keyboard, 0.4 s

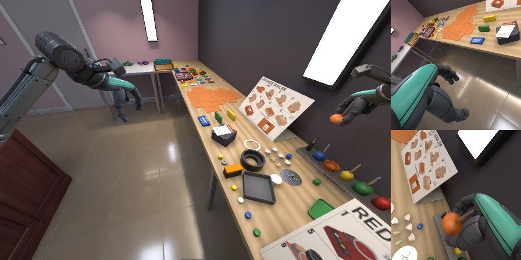R 543 274 404, -9 99 5, 53 1 85, 47, tips 15 16 124, 24 78 125, 6 78 125, -10 43 56, -22 42 51. L -219 236 390, 1 100 0, -25 1 -97, 64, tips 15 -7 124, 24 -86 125, 6 -86 126, -10 -40 66, -21 -39 60. Base. Head 0 36. Camera 570, 0 63 78, 100 0 0

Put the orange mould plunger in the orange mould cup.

R> d44 f80 s8 e4 j1 x15
